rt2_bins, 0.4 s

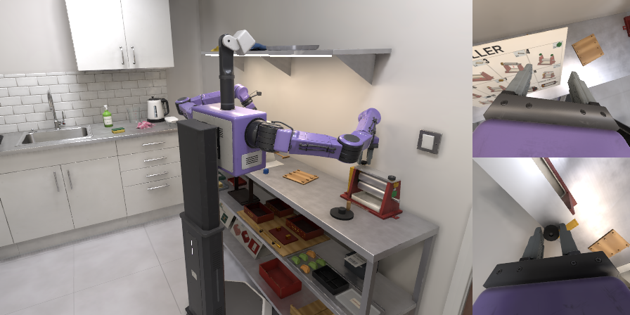R 585 -348 187, 0 0 -100, -77 64 0, 33. L 498 294 294, 48 -32 -82, -56 -83 0, 72. Base. Camera -701 -1054 691, 57 75 -33, 80 -61 -2

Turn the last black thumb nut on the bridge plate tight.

0 137 143 127 128 128 128 166 128 128 128 128 128 128 59 128 128 128
